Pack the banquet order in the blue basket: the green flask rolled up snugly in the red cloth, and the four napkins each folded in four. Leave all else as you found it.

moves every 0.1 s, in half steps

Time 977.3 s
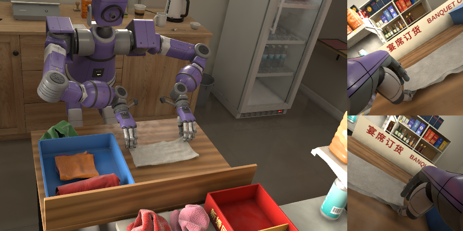C531 R492723552521591463534458416022t515528625i521565626m504565626r487566622e412668553 L548723576511590459466542584023t515472624i521434625m504434625r488434621e563666682

R498490509 L498492509
R498490509 L498492509
R496492507 L496492507
R498494506 L498494506
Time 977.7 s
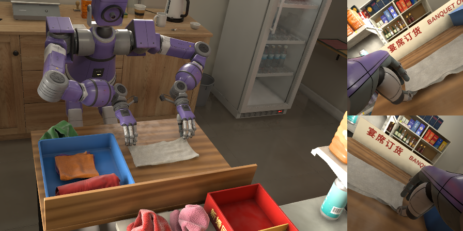C531 R492721554521591463534458416022t515528625i521565626m504565626r487566622e413667552 L548721577511590459466542584023t515472624i521434625m504434625r488434621e562664684

R497496503 L499496504
hold
hold
hold
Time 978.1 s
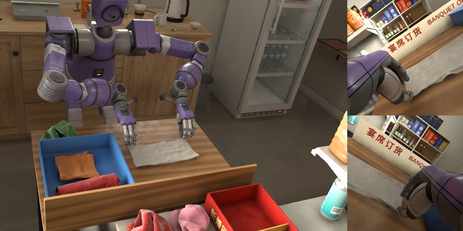C531 R492721554521591463534458416022t515528625i521565626m504565626r487566622e413667552 L547721578511590459466542584023t515472624i521434625m504434625r488434621e562664684

R500496500502498501500 L500496500503502500500t500501500m500499500r500499500
R500474503509488505500t500495500i500506500m500506500r500505500 L500474503511512502500t500506500i500494500m500494500r500493500
R500450506516478509500t500489500i500511500m500511500r500511500e464446487 L500450506517522504500t500512500i500488500m500488500r500488500
R505446504516470512500t500487500i500513500m500513500r500512500e458438487 L497446503519530503500t500512500i500488500m500488500r500488500
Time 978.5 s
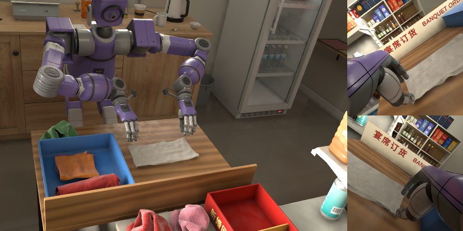C531 R492714555520594472544466417037t515521625i521573626m504573626r487574622e409662551 L547715579506594466474535590039t515480624i521426625m504426625r488425621e562660686

R510460498514466512500e461448493 L496462502517534499500i500492500
R517476486508464512500e469460497 L495476496514534496500
R524478473504464511500e473462498 L492480493511534494500
R529482464504464511500e482466500 L487484491511534494500
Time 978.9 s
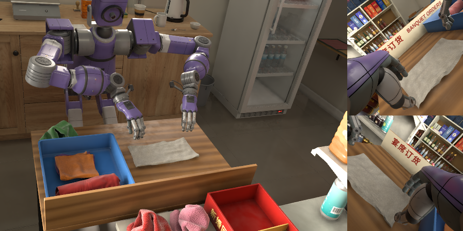C531 R496709552517597481567474430050t515514625i521579626m504579626r487579622e402653550 L546709578502596474498526596050t515485624i521421625m504421625r488420621e562657686

R535484456504462511500e489466501 L482486490509536492500
R541486453504462511500e506468502 L481488489509536492500
R542488454502464510500e516472503 L478490489509534492500
R544488456502462510500e527468505 L476490487511536491500
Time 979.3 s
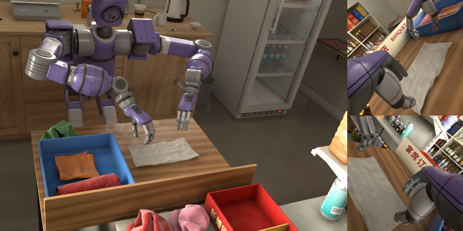C531 R504706543514598488585482450050t515514625i521579626m504579626r487579622e403646550 L542707576501598480523519595050t515485624i521421625m504421625r488420621e563660682

R540492460501462511500 L476492487511536491500
R538496469502464513500 L475498486509536492500
R537498479502464510500 L475498486509536492500
R536500489499464507500 L476500487505536491500
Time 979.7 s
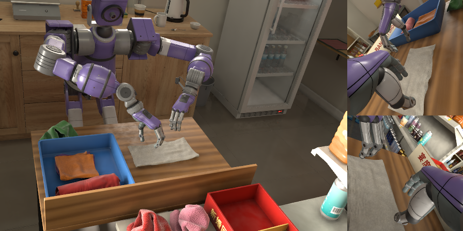C531 R511705537509599492596490473050t515514625i521579626m504579626r487579622e411641552 L537706574503599486548510587050t515485624i521421625m504421625r488420621e564663673

R536506495498462506500 L478500486501536490500
R537512500496464505500 L478504486499536492500e502506467
R537516503496464505500 L476506485499538492500e500510463
R540520506496462505500 L475508483499538492500e499514459
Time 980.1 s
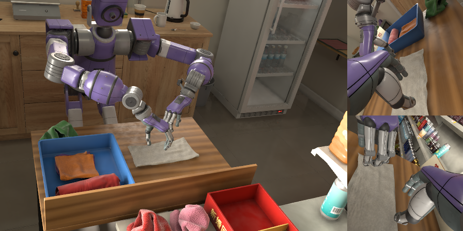C531 R519708537507599492600493499050t515514625i521579626m504579626r487579622e419648553 L532707571506599485570507571050t515485624i521421625m504421625r488420621e565666666

R543524505496462505500 L473510482499538492500e497514458
R543530508496464505500 L475512481499538492500e495514456
R546532511496464505500 L473512479498538490500
R549536514496462505500 L470516479498538490500
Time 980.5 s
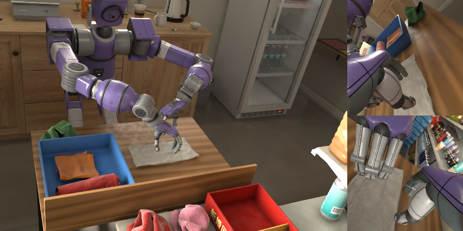C531 R528714539506599492597497525050t515514625i521579626m504579626r487579622e432658558 L526709566508598482587502549050t515485624i521421625m504421625r488420621e563669656

R545536515497466503500 L472516481498534493500
R528524511499478502500 L482510487498522496500
hold
hold
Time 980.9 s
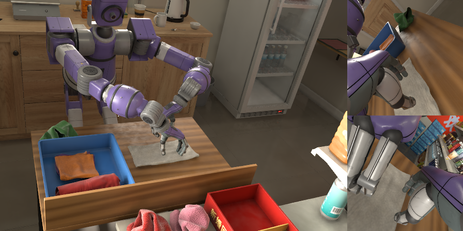C531 R533718541506600492593498538050t515514625i521579626m504579626r487579622e444663565 L523711564508598480593500537050t515485624i521421625m504421625r488420621e562671650

hold
hold
hold
R498518499
R498534499
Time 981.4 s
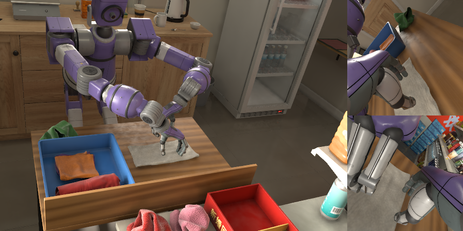C531 R533719541506599491593498537050t515514625i521579626m504579626r487579622e444663565 L523711564508598480593500537050t515485624i521421625m504421625r488420621e562671650

R498538499
R500530500
R500522500
R502514501
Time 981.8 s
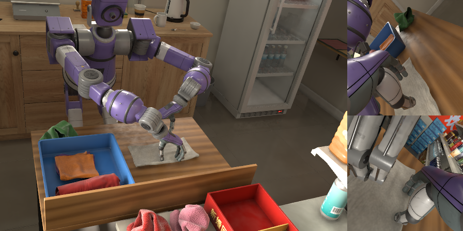C531 R533726541506599492593498537050t515514625i521579626m504579626r487579622e445667567 L523711564508598480593500537050t515485624i521421625m504421625r488420621e562671650

hold
R500506500
hold
Rt500501500
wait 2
Rt500506500i500495500m500494500r500494500
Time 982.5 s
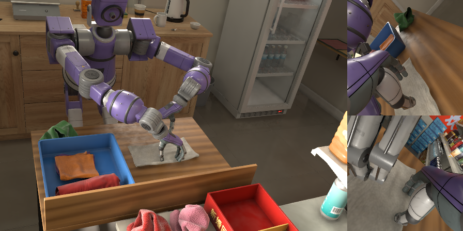C531 R533726541505599491593498537050t515514624i521579626m504579626r487579622e445667567 L523711564508598480593500537050t515485624i521421625m504421625r488420621e562671650

hold
Ri500495500m500494500r500494500
Rt501505500i500494500m500494500r500494500
Rt501505500i500494500m500494500r500494500
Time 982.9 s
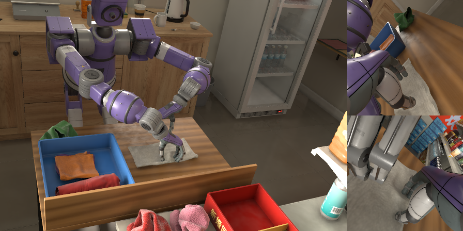C531 R533726541505599491593498537039t514517625i521572626m504570626r487570622e445667567 L523711564508598480593500537050t515485624i521421625m504421625r488420621e562671650

Rt501505500i500494500m500494500r500494500
Rt501506500i500494500m500494500r500494500
R500506500500500500500t501506500i500494500m500494500r500494500
Rt501506500i500494500m500494500r500494500
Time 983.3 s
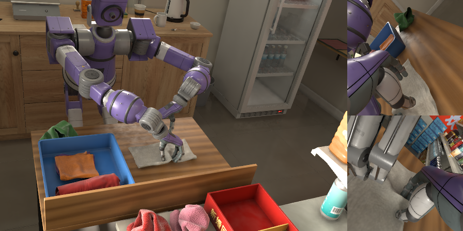C531 R533726541505599491593499537027t514521625i521565626m504563626r487563622e445667567 L523711564508598480593500537050t515485624i521421625m504421625r488420621e562671650

Rt501507500i500494500m500494500r500494499
Rt501507500i500493500m500494500r500494499
Rt501507499i500493499m500494499r500494500
Rt500507499i500493499m500494499r500495500
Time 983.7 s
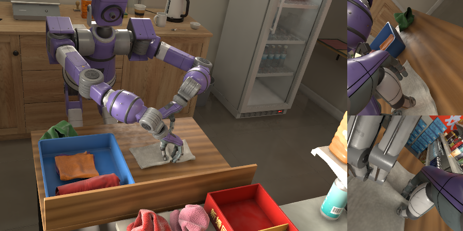C531 R533726541505599491593498537013t515528624i521557626m504555625r487555622e446667567 L523711564508598480593500537050t515485624i521421625m504421625r488420621e562671650

Rt500506500i500493500m500494500r500495500
Rt500505500i500495500m500495500r500495500
Rt500505500i500494499m500495500r500495500
Rt500506500i500494499m500495500r500495500
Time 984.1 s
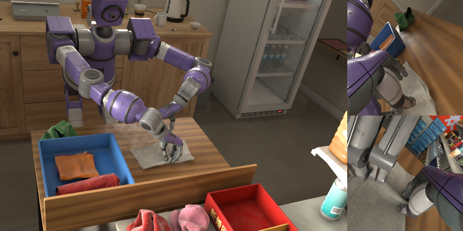C531 R533726541505599491593498537002t514533625i521551625m504549626r487549622e445667567 L523711564508598480593500537050t515485624i521421625m504421625r488420621e562671650

Rt500507500i500495499
Rt501503499i500499499m500498499
Rt501511497i499494498m501496498
Rt502518494i499491496m501494496
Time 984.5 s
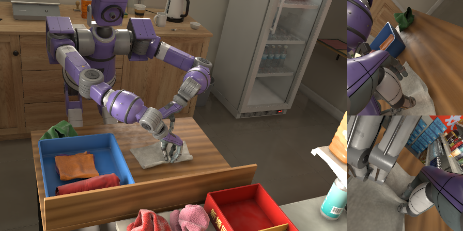C531 R533726541505599491593498537001t514533625i521549625m504549626r487547622e446667567 L523711564508598480593500537050t515485624i521421625m504421625r488420621e562671650

Rt503523492i499489495m501493496
hold
hold
Ri497489496
hold
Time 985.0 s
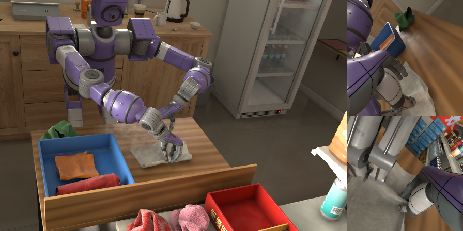C531 R533726541505599491593498537000t515534625i521550625m504549626r487547622e446667567 L523711564508598480593500537050t515485624i521421625m504421625r488420621e562671650

hold
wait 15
R498500499
R498494499
R498486499
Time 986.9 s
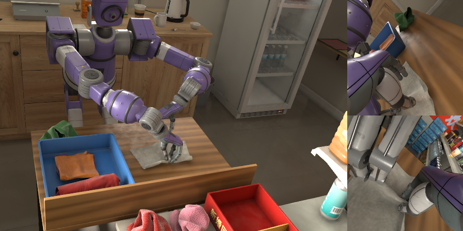C531 R533725541505599491593499537000t514534625i520550625m504549626r487547622e445667567 L523711564508598480593500537050t515485624i521421625m504421625r488420621e562671650

R500478500
R500474500
R500474500
R500472500503500500500
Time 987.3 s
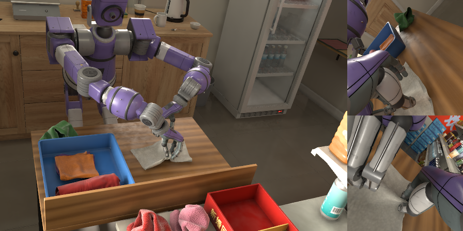C531 R533720541505599491593498537000t514534625i520550625m504549626r487547622e444665566 L523711564508598480593500537050t515485624i521421625m504421625r488420621e562671650

R498468499e500476494
R498464499502500501500
R497460500503500503500
R497456500
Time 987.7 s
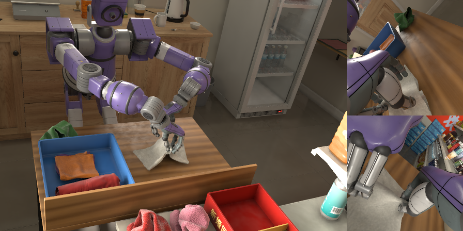C531 R533712541504600493593498537000t514534625i520550625m504549626r487547622e444660565 L523711564508598480593500537050t515485624i521421625m504421625r488420621e562671650

R497458500503500500500
R497474500
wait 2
R500500500
hold
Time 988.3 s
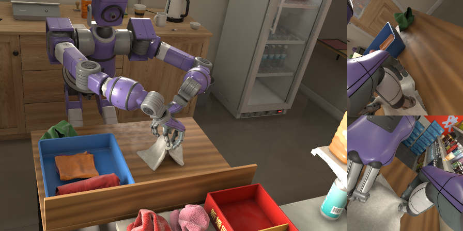C531 R532708541505600494593498537000t514534625i520550625m504549626r487547622e443657564 L523711564508598480593500537050t515485624i521421625m504421625r488420621e562671650

hold
L503510497498500499500
L502522494494500498500
L504528493491500495500
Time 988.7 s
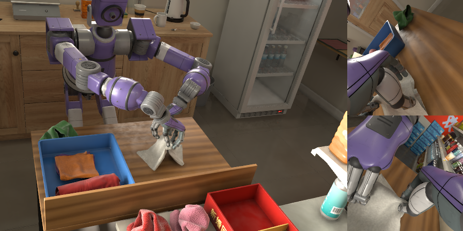C531 R532708541505600494593498537000t514534625i520550625m504549626r487547622e443657564 L524714563509597478593500537050t515485624i521421625m504421625r488420621e562672650

L502526494491500495500
L501516496494500498500
hold
hold
hold
